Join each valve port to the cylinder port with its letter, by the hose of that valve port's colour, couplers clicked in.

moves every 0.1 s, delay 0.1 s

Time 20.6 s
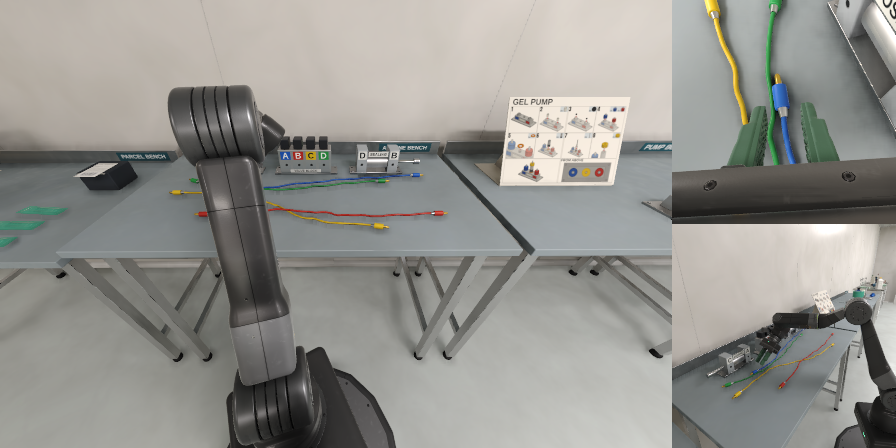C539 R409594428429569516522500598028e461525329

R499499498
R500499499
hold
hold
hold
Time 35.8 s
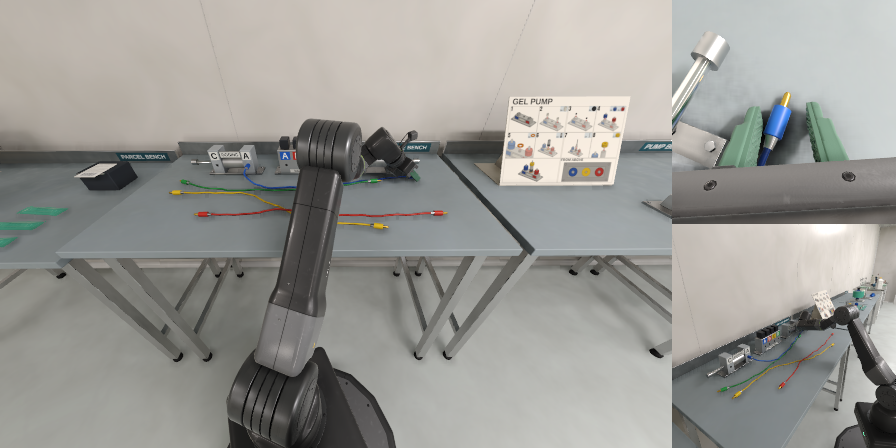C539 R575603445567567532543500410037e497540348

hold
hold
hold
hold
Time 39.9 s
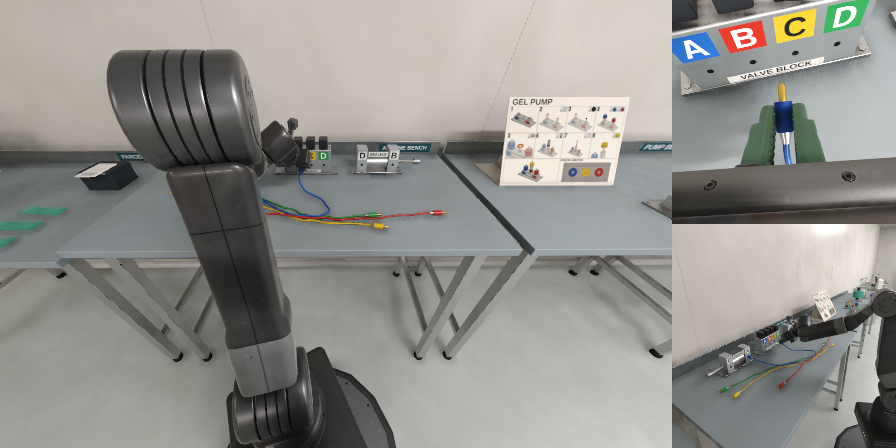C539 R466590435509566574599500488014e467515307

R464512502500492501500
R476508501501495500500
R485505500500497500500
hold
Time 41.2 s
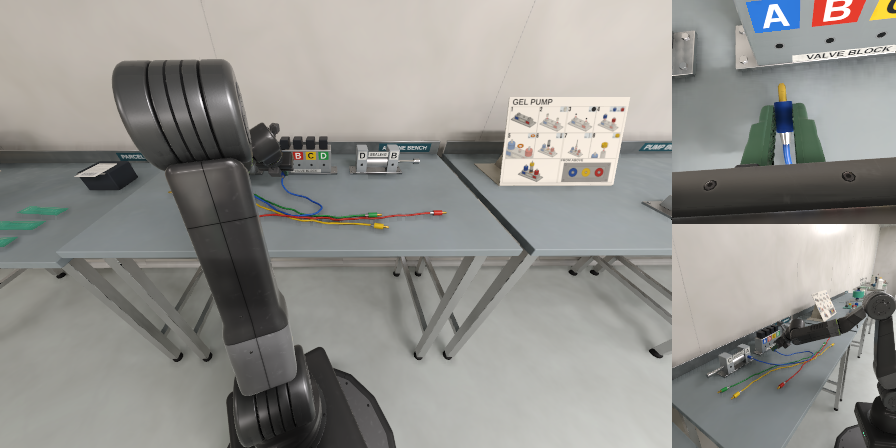C539 R451595437500574567600500499014e463517312

R500498505484500500500
R500498504487499500500
R500498503490499500500
R501498502493500500500
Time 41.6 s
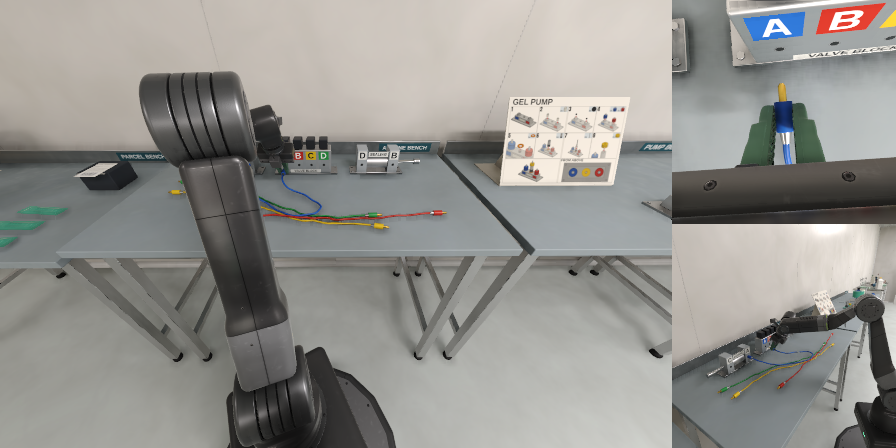C539 R451594439500586550600500500014e461520320

R501498501495500500500
hold
hold
hold
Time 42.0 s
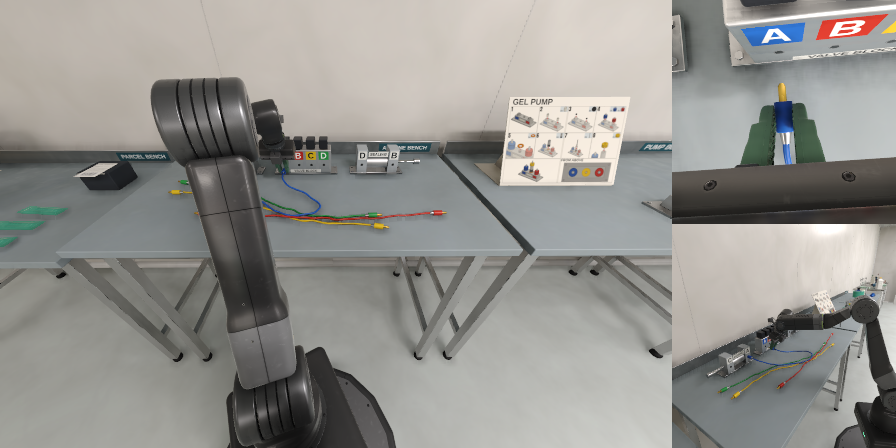C539 R452594440500589545600500500014e461522324

hold
hold
hold
R501499499
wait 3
R499499505500501500500
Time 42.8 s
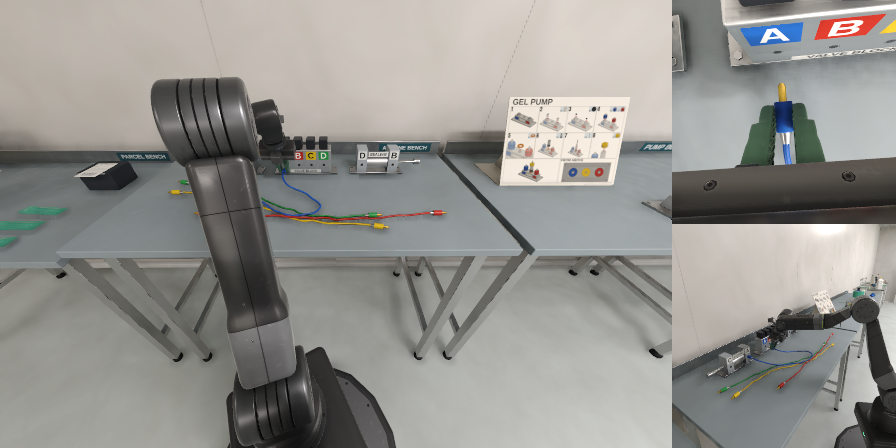C539 R452594440500589545600500500014e461522324

R499499511
R499500512
R500500509
R500499508500500500500
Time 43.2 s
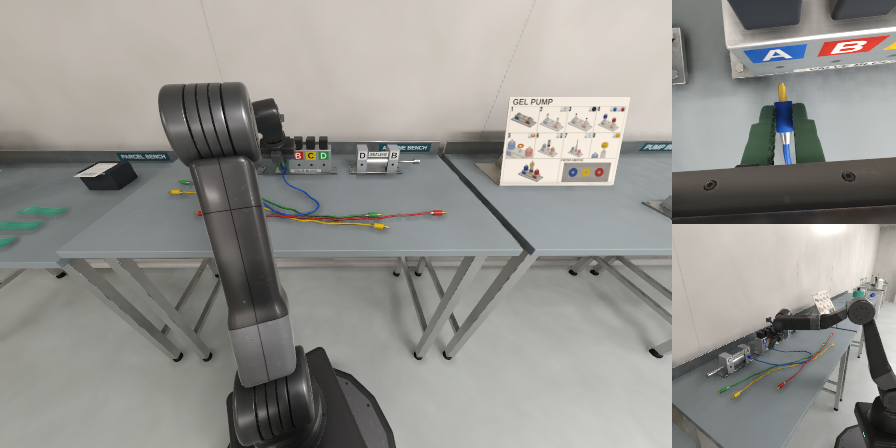C539 R451594444500590545600500499014e460524327

R500499508
R500499509
R500500510
R500500511
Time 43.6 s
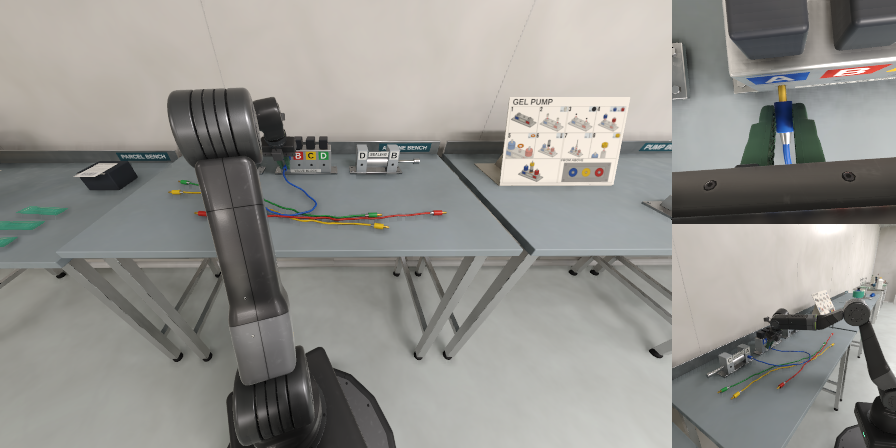C539 R451594448500590544600500500014e459526331

R500500514
R500501515
R500501517
R500501515
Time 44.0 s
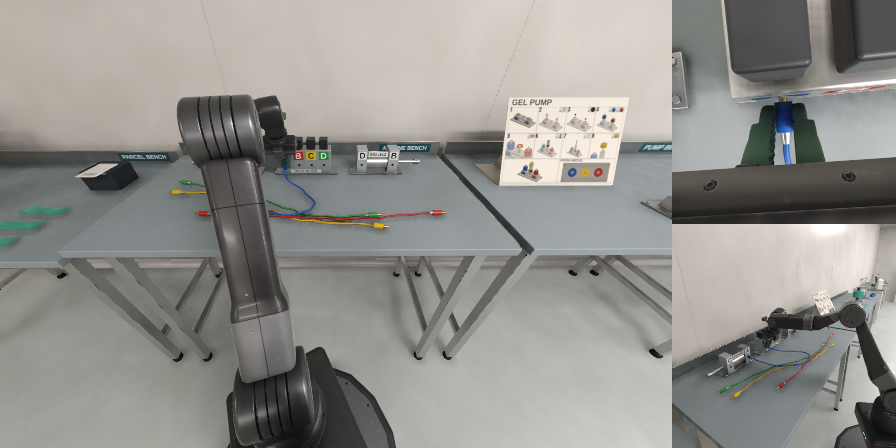C539 R451594452500591542600500499014e458529336

R500501513
R500501509
R500500504
R500500498
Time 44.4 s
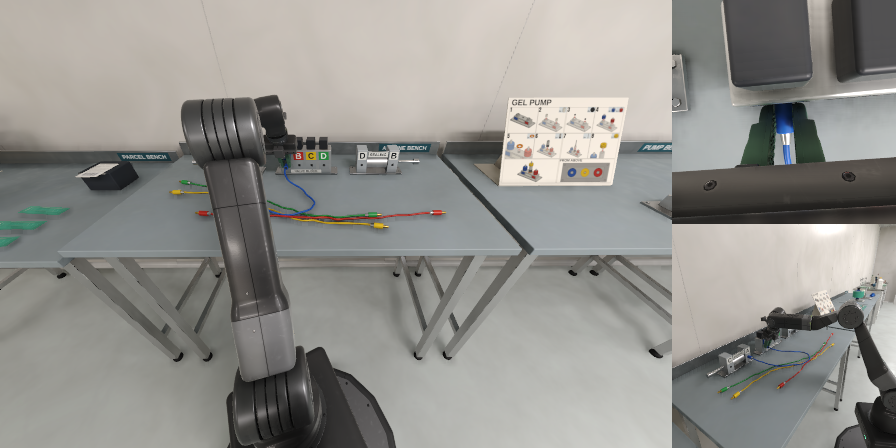C539 R451594452500591541600500500014e458529337

R500499493
R500499493
hold
hold
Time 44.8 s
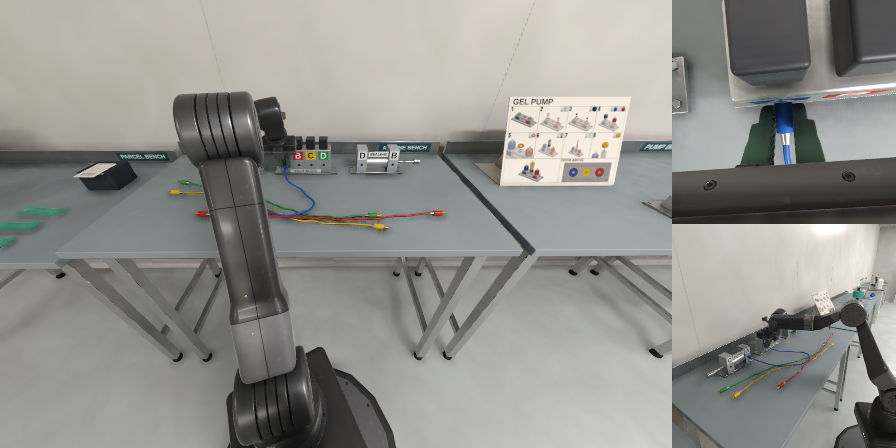C540 R451594450500589545600500500014e459527332

R500499496499500500510
R500499498499500500513
R500499499
hold
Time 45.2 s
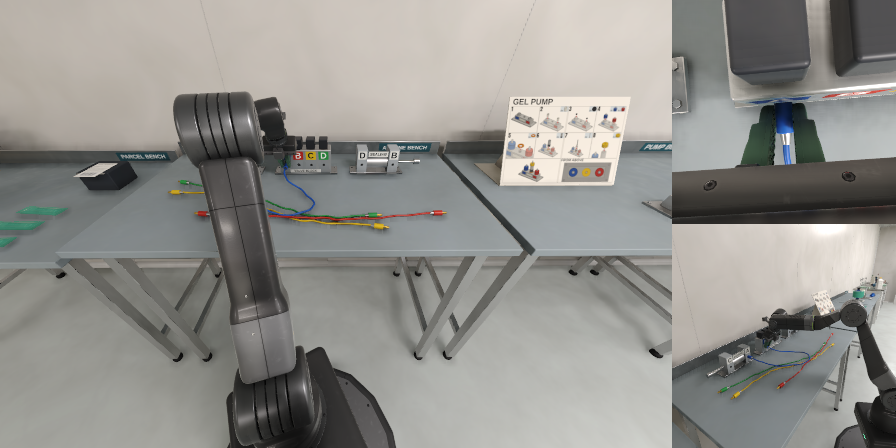C539 R451594451500589546600500500014e459527333

hold
R500498498499501500500
R500492495499503500500
R502485490500506500500
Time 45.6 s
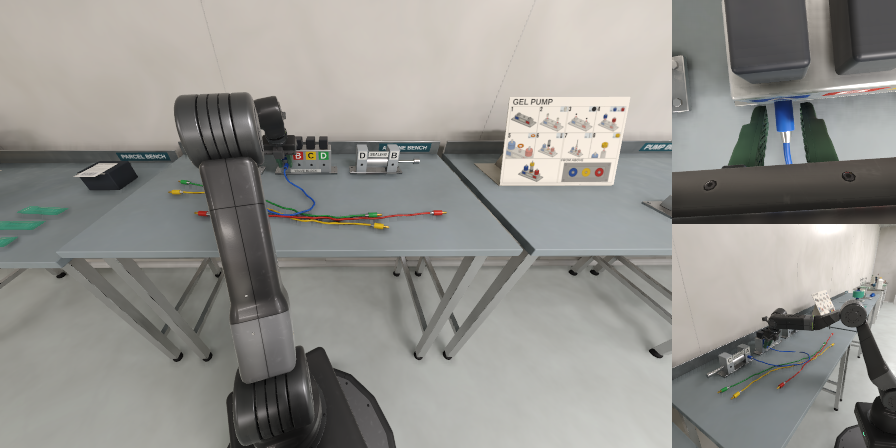C539 R451594450500590544600500499027e459527333

R508482484501511499500
R514484479502515499500
R522491476503517499500
R528498474504517499500
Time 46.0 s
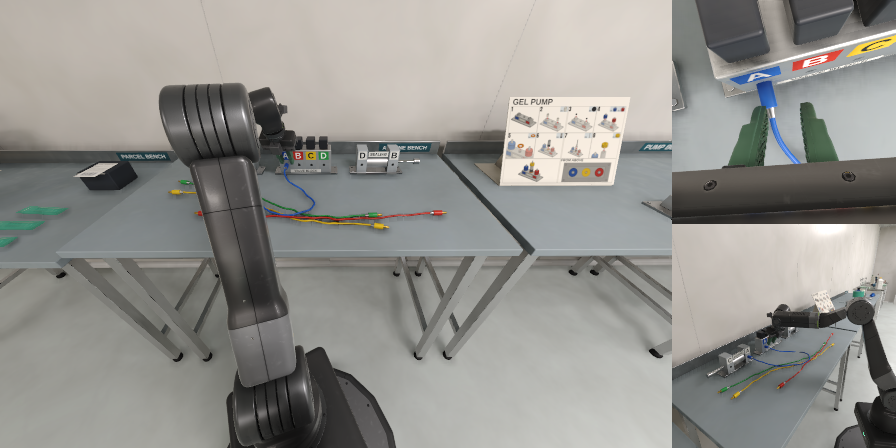C539 R456588443509589545598500481027e460524327

R531502473505518499500
R532502472505518498500
R532501472504518498500
R531501473504518498500
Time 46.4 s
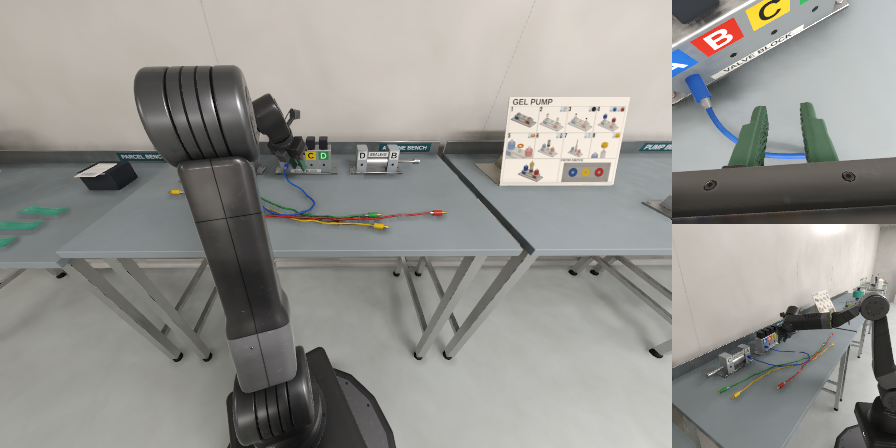C539 R469588432523585547590500456027e463519317

R531501473504518497500
R531501472503518497500
R532500471503518497500
R532499471503519496500
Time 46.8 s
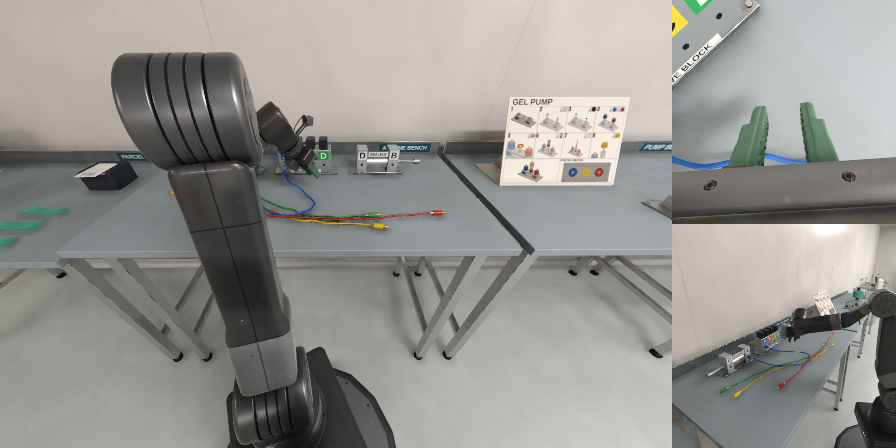C539 R483589420538582543575500433027e466516309

R531499471503519496500
R531499471503518496500
R531500471503518496500
R531501471502518496500
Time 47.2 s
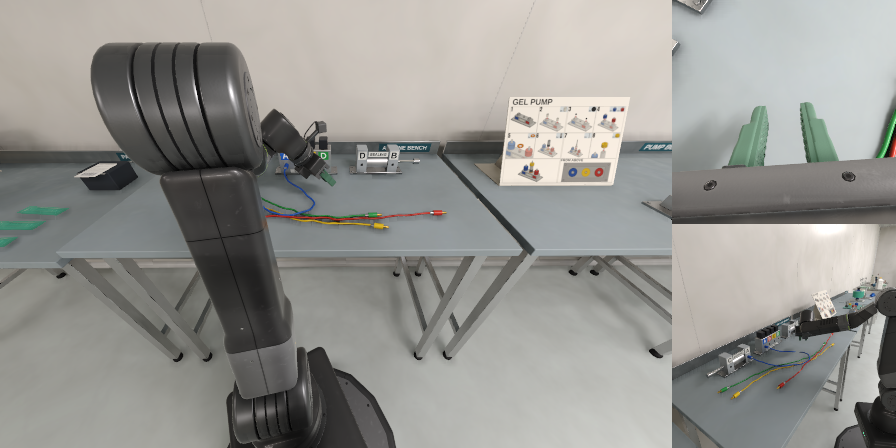C539 R497589408554577534554500416027e469514303

R530502470501518496500
R531504470501518495500
R530506471502518495500
R529508471501518495500
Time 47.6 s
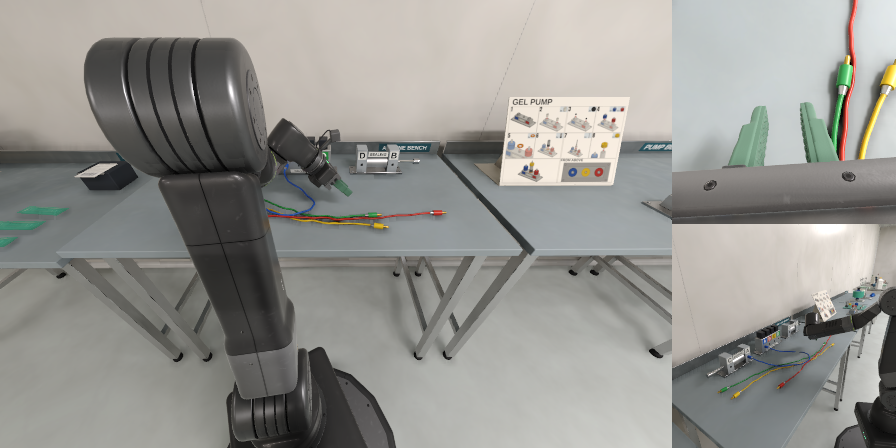C539 R508590397564574522532500405027e471513300

R526509473501516496500
R521509478500513497500
R514506485500509498500
R508504491500506498500
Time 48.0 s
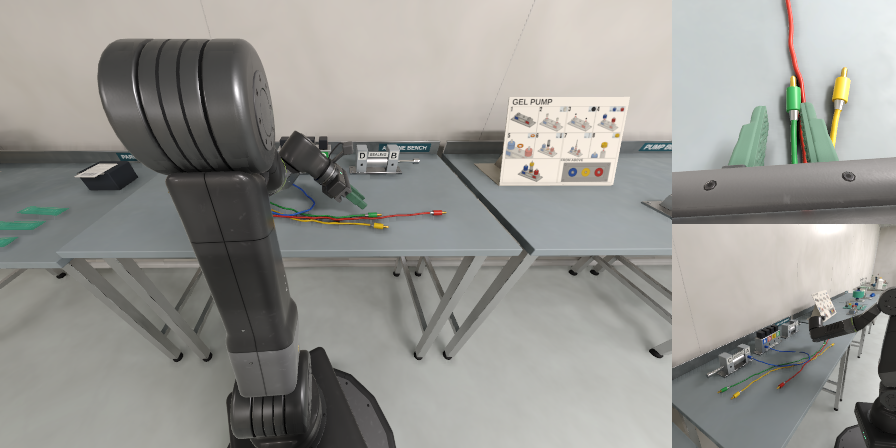C539 R520594385572569505507500400027e472513301

R504501495
R501500498
hold
hold
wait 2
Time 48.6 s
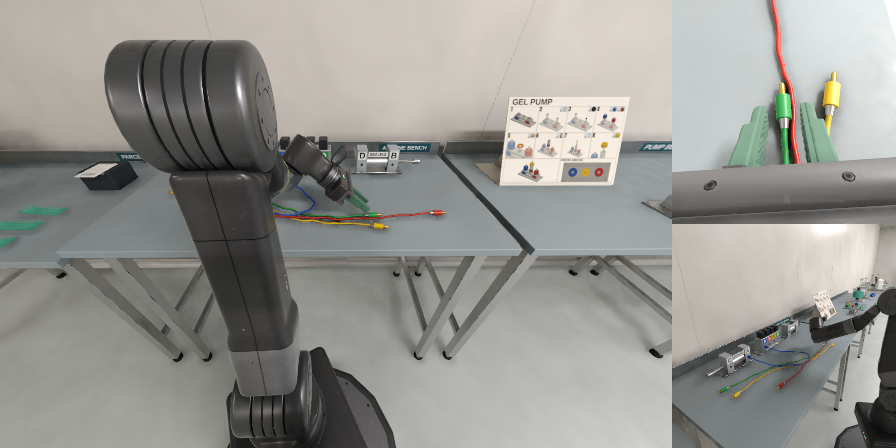C539 R522595384573568503504500400027e472514302

R500500500
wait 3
R503503501
R507507502
R509510502
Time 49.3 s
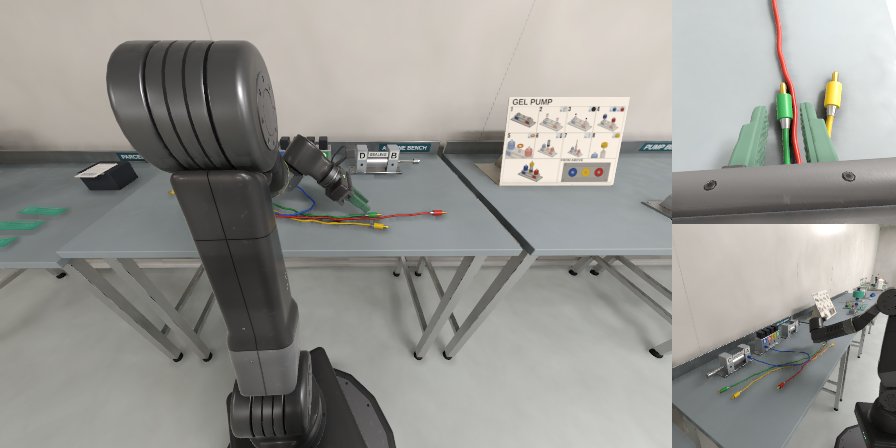C539 R523596384573568503504500400027e472514302

R509510501
R506510500
R503509500
R501505504
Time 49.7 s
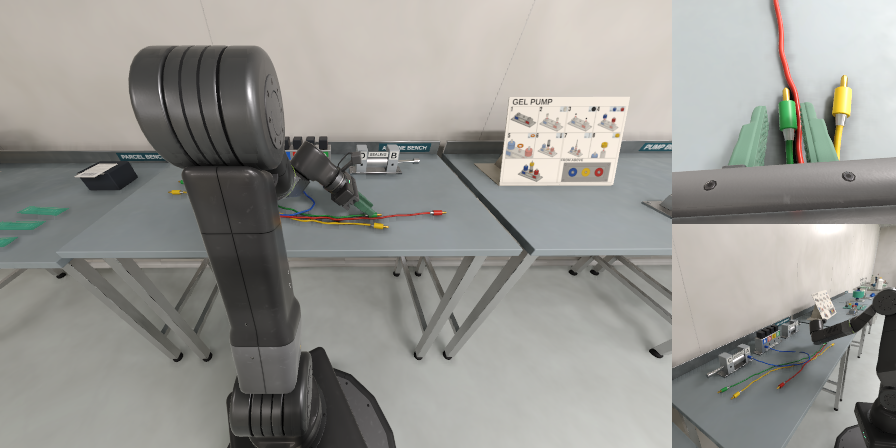C539 R526600385573568503504500400027e473514305

R500501508
R499499511
R499500511
R499503508
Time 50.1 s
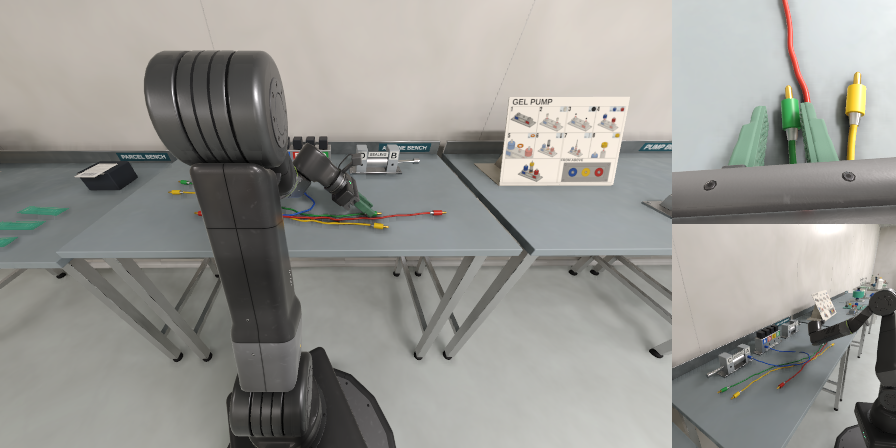C539 R526602388573568503504500400027e473515309

R500505504
R500504501
R500501500
hold
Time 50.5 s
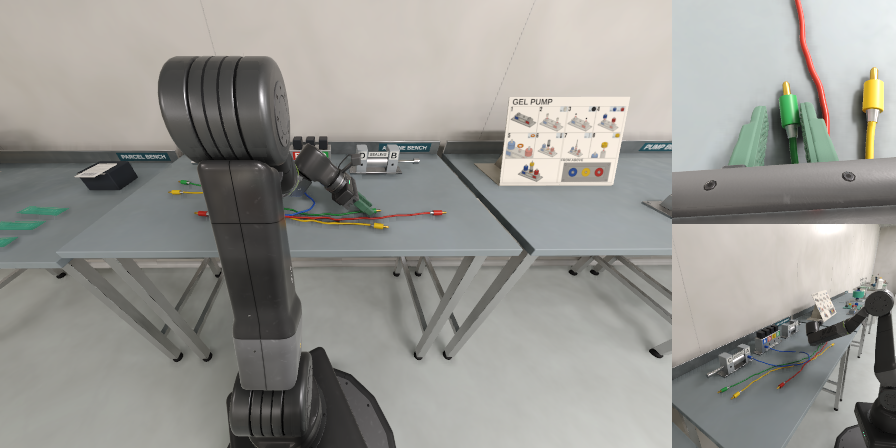C539 R526603391573568503504500400027e473516312

R499499499500500500473
hold
hold
hold
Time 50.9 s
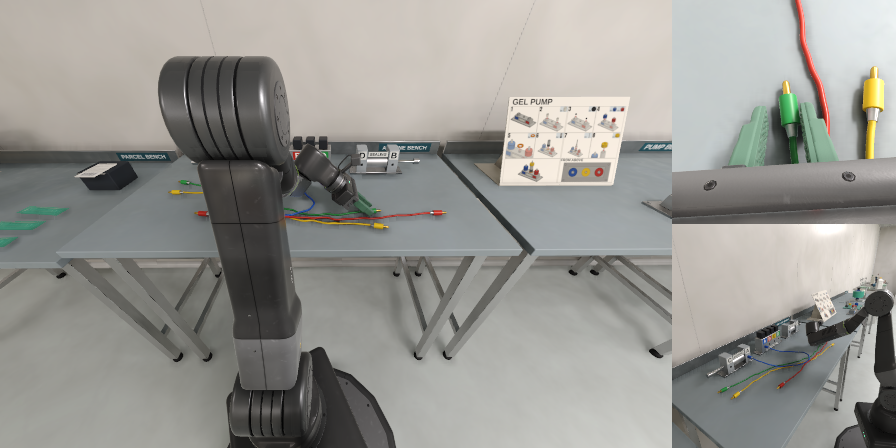C539 R526603391573568503504500400027e473516312

hold
hold
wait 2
R500491502500496500500
R500482505500492500500
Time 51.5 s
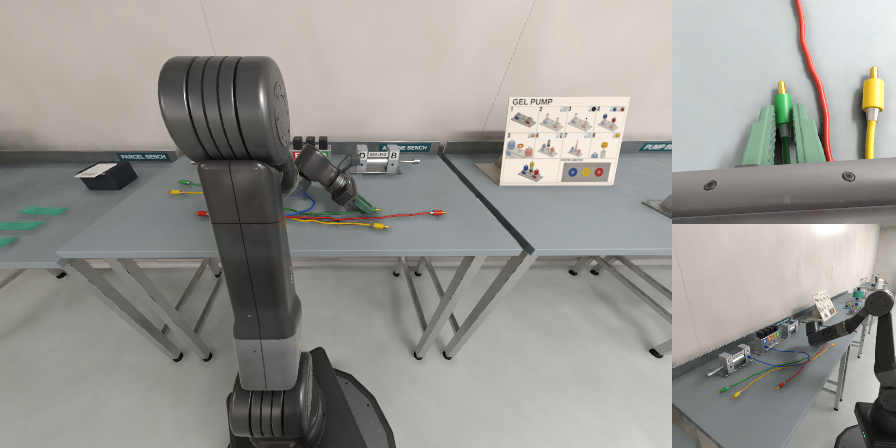C539 R526603391573568503504500400014e473516312

R500476510500488500500
R501474516500483500500
R501478519501481500500
R500482520501480500500
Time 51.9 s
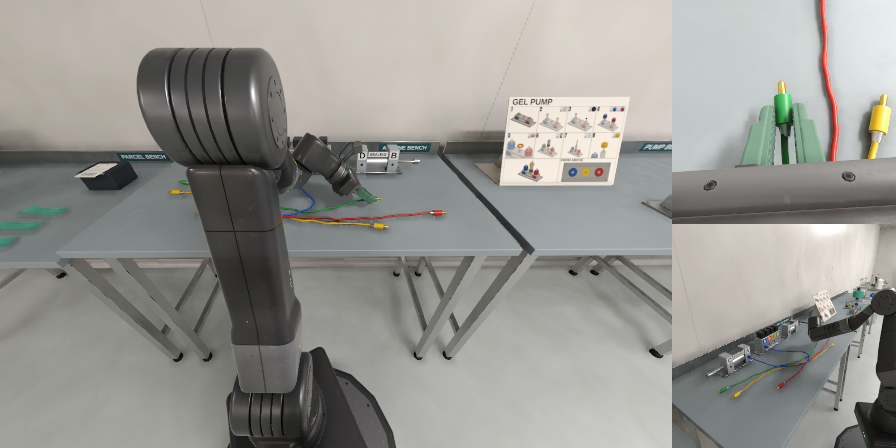C539 R527594395571568515521499402014e474514305

R500486520500480500500
R500488519500480500500
R499491518500481500500
R499493516500481500500
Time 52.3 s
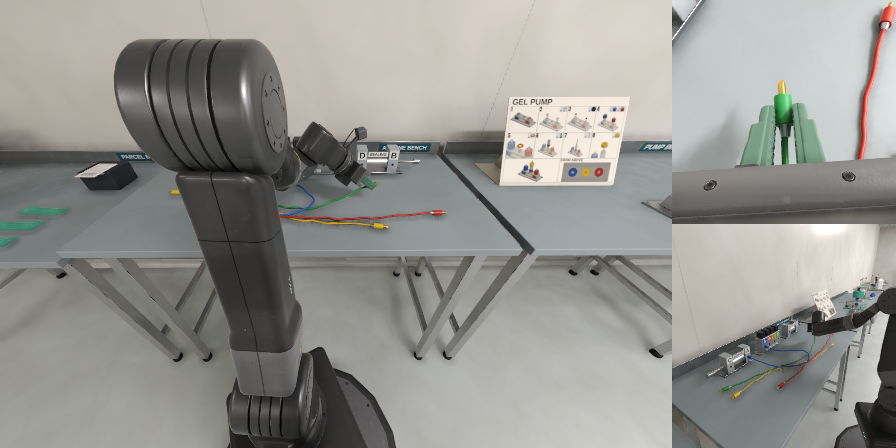C539 R527588404564568536549500413014e475513301

R499495515501480500500
R498497514501480500500
R498498513500481500500
R498499513500481500500
